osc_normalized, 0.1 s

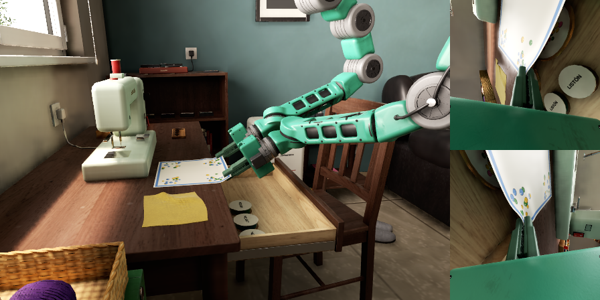R 344 -209 108, 86 0 -51, 51 0 86, 2. L 344 -34 109, 86 0 -51, -51 0 -86, 2. Base. Camera 451 789 436, -13 -95 -28, -99 14 -2

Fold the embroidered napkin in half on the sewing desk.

[-0.026, -0.002, 0.014, 0.004, 0.018, 0.001, 1.00, -0.026, -0.002, 0.016, -0.002, 0.029, 0.001, 1.00, 0.000, 0.000, 0.000]
